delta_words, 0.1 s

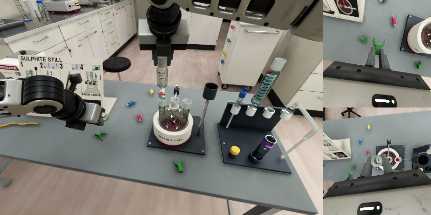R 2 181 408, -2 86 51, 100 1 3, 27. L -211 353 322, 8 88 47, 99 0 -17, 12. Base. Head 8 42. Camera 515, 0 67 74, 100 0 0

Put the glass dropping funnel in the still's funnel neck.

R down 1 tipaway 0 open 12 L right 0 close 12 B500500500 E499500
